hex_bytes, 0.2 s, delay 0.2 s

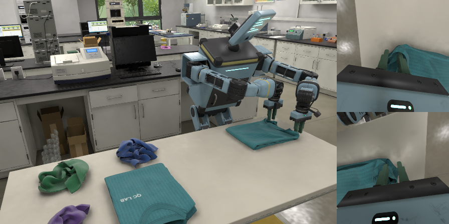R 629 678 1540, -1 100 1, 93 0 37, 24. L 709 678 1344, -2 100 0, -93 -1 -37, 24. Base. Camera 1516, -1 37 93, 100 3 0

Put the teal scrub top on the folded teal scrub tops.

7FD6C2643800800800C73800943657800800800C8E7FF804800
